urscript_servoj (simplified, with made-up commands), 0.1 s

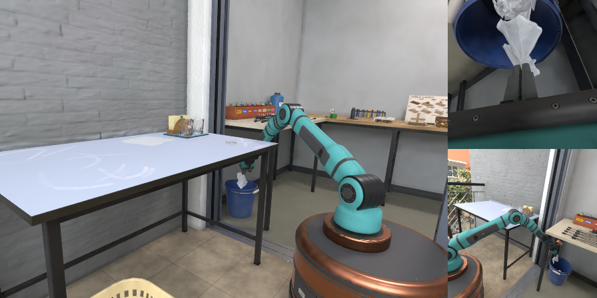R joints 38 58 74 0 13 0, 922 -679 395, 45 -36 -82, 61 79 -1, 2. Base. Camera 30 1199 1015, 49 -85 -20, -86 -51 4
servoj([0.6672, 1.0121, 1.2893, -0.0039, 0.2222, -0.0051])
rq_move(251)
set_base([0.000, 0.000, 0.0000])

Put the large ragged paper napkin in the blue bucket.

servoj([0.6678, 1.1350, 1.1363, -0.0018, 0.2402, -0.0064])
rq_move(255)
set_base([0.000, 0.000, -0.0002])
